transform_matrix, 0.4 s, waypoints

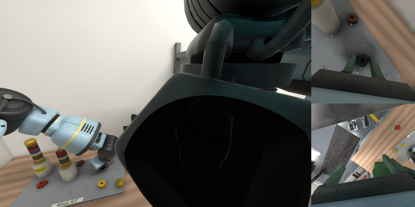R 298 12 373, 0 0 -100, 0 100 0, 110. L 475 445 25, 12 49 -86, 98 -22 1, 40. Base. Camera 196 33 523, 88 34 -34, 36 -93 0
right matrix: -1.000 0.000 0.001 0.298 0.000 1.000 0.001 0.012 -0.001 0.001 -1.000 0.373; gripper: 0.110
left matrix: 0.184 0.976 0.118 0.475 0.844 -0.218 0.490 0.445 0.504 0.009 -0.864 0.025; gripper: 0.040
base: 0.000 0.000 0.000

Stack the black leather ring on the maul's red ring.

right matrix: -1.000 0.000 0.001 0.299 0.000 1.000 0.000 0.013 -0.001 0.000 -1.000 0.373
left matrix: 0.183 0.976 0.118 0.475 0.845 -0.218 0.489 0.445 0.503 0.010 -0.864 0.024; gripper: 0.013
